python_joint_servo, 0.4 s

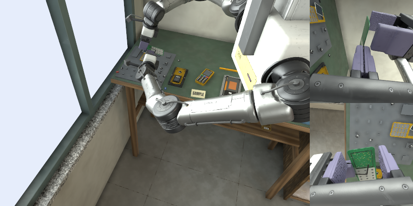R joints 48 75 -57 124 64 -79 -127, 441 -384 1078, 28 -4 -96, -11 -99 1, 62. L joints 60 -11 -99 63 17 22 120, 412 -342 1046, -12 -99 1, -27 4 96, 1. Torso joints 468. Base. Camera 433 661 1787, -3 -67 -74, -100 4 1
right.servo_j([0.833, 1.305, -0.988, 2.156, 1.112, -1.384, -2.209])
right.gripper.move(0.062)
left.servo_j([1.053, -0.196, -1.736, 1.102, 0.297, 0.391, 2.089])
left.gripper.move(0.001)
torso.move(0.468)
base.move(0.000, 0.000, 0.000)

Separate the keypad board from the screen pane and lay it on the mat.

right.servo_j([0.809, 1.299, -1.000, 2.141, 1.076, -1.343, -2.207])
left.gripper.move(0.000)
